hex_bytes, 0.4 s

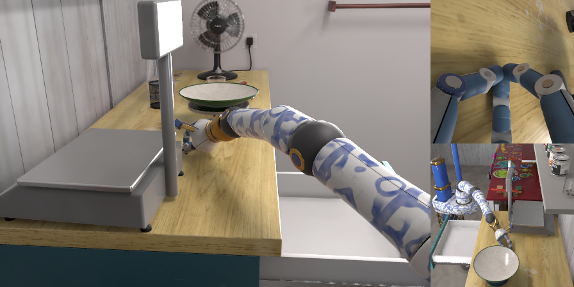R -85 421 1150, -51 47 72, 57 -44 69, 0, tips 0 -6 146, 7 4 148, -5 2 147. Camera 438, -1 34 94, 100 2 0

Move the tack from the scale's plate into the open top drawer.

6BC7E05FF9EF6DE756FF68008008007F48027FD8117FD7F8
